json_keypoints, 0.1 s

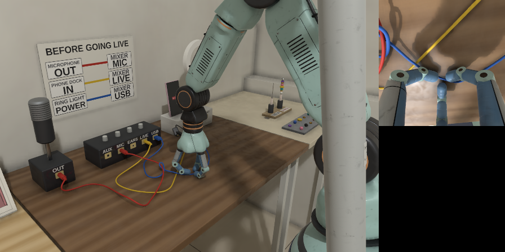R 376 17 2, -1 0 -100, -64 -77 1, 16, tips 0 -16 132, 14 8 133, -14 8 133. Base. Camera -166 620 493, 63 -68 -38, -73 -68 0
{"arm": {"points": [377.1, 17.4, 121.7, 387.7, 30.8, 1.5, 364.6, 3.2, 1.8], "thumb": [0.0, -15.5, 132.0], "index": [13.9, 8.4, 132.6], "middle": [-14.0, 8.2, 132.7]}, "base": [0.0, 0.0, 0.000]}

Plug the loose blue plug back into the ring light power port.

{"arm": {"points": [376.4, 16.7, 119.7, 386.9, 30.3, -0.5, 363.9, 2.3, -0.2], "thumb": [0.0, -15.7, 132.4], "index": [14.3, 8.7, 132.8], "middle": [-14.3, 8.4, 132.8]}, "base": [0.1, 0.0, 0.000]}
